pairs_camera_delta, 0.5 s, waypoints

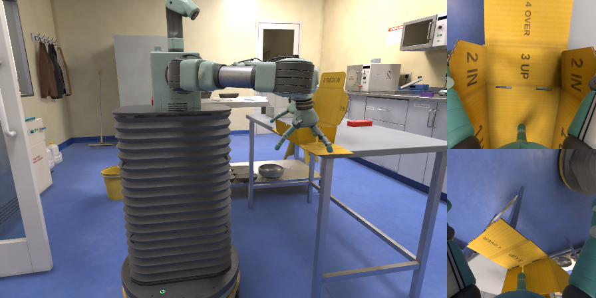R 313 -6 1009, 16 93 32, -44 -22 87, 142, tips 0 -109 127, 95 55 129, -95 55 129. L 354 -105 1369, -4 86 52, 77 -30 56, 142, tips 0 109 127, 97 -57 127, -96 -55 128. Base. Camera 1071, -1 -97 -25

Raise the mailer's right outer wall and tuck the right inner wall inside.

R: position x=-82 y=+82 z=+3 rotation rx=+14.0 ry=+10.6 rz=-1.5 thumb thumb_x=+0 thumb_y=-1 thumb_z=-1 index index_x=+1 index_y=+0 index_z=-1 middle middle_x=+0 middle_y=+0 middle_z=-1 | L: position x=-1 y=+12 z=+4 rotation rx=+2.4 ry=-0.1 rz=+0.9 thumb thumb_x=+0 thumb_y=+0 thumb_z=-1 index index_x=-1 index_y=+1 index_z=+0 middle middle_x=+4 middle_y=+4 middle_z=+4 | base forward=+0 left=+0 turn_left=+0.0
